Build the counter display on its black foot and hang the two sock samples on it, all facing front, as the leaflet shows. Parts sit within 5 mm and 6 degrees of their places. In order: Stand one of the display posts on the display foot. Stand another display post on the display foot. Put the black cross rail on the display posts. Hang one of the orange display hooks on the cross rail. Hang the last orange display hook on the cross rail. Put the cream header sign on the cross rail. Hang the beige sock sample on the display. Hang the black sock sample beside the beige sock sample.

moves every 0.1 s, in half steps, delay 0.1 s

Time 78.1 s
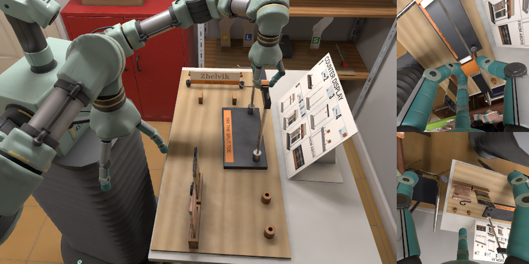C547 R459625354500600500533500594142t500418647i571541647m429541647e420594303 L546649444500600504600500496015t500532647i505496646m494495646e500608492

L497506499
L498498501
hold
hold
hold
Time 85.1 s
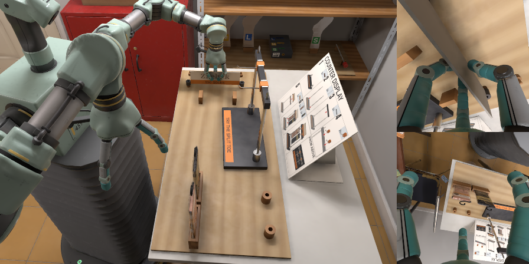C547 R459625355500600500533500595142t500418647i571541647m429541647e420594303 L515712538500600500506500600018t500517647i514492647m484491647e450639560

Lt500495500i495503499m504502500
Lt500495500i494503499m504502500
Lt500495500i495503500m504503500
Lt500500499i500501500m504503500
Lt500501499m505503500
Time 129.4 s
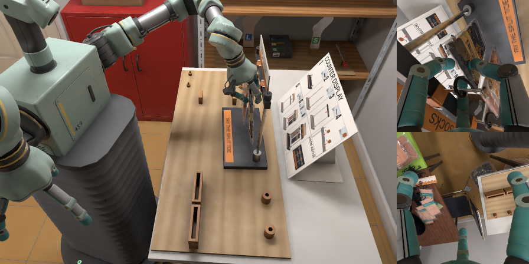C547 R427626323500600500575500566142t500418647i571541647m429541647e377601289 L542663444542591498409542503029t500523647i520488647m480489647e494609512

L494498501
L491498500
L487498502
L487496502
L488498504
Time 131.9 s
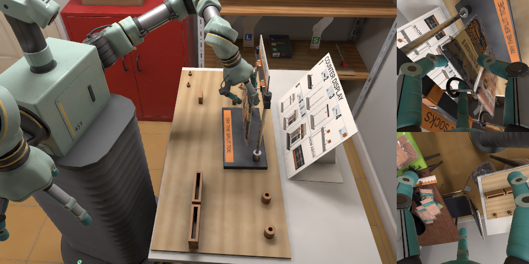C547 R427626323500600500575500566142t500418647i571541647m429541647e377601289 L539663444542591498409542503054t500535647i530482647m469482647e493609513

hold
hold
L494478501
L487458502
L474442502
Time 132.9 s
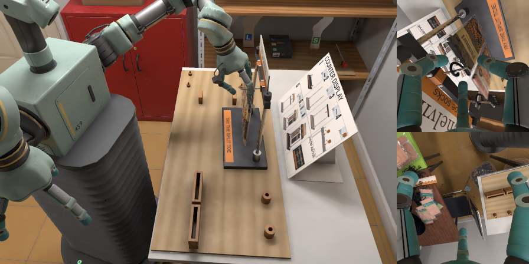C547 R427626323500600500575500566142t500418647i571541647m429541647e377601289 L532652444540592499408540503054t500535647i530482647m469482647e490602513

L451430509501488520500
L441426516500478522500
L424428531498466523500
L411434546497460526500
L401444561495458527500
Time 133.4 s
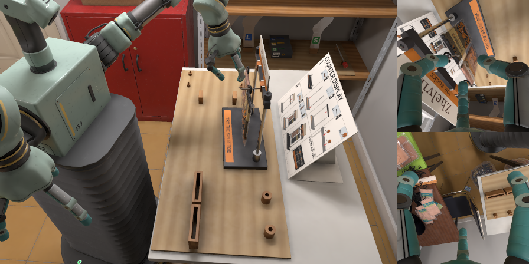C547 R427626323500600500575500566142t500418647i571541647m429541647e377601289 L522639446527596501404527495054t500535647i530482647m469482647e486594512

L395452568495458527500
L394458570494458528500
L397462571493458526500
L408464562492462524500
L423468552492468520500
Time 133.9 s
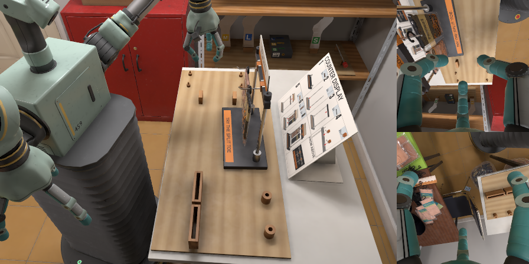C547 R427626323500600500575500566142t500418647i571541647m429541647e377601289 L502629459509600503406510467054t500535647i530482647m469482647e478590522

L449478532496478513500
hold
L487494506
hold
hold
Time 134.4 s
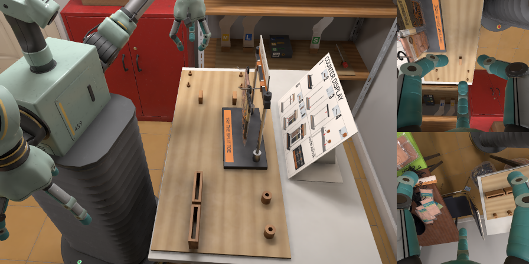C547 R427625324500600500575500566142t500418647i571541647m429541647e377601289 L492626465500600500412500453054t500535647i530482647m469482647e474591528

hold
hold
hold
hold
hold
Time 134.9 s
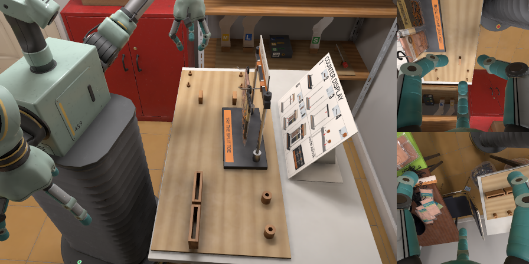C547 R427625323500600500575500566142t500418647i571541647m429541647e377601289 L492625465500600500412500453054t500535647i530482647m469482647e473591528

hold
hold
hold
hold
hold
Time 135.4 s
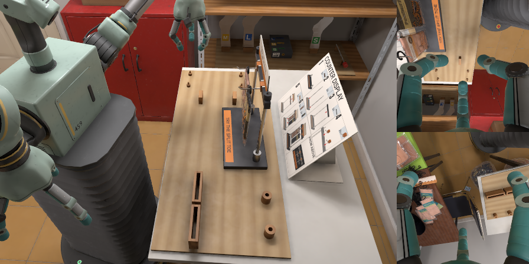C547 R427626323500600500575500566142t500418647i571541647m429541647e377601289 L492625465500600500412500453054t500535647i530482647m469482647e473591528

done
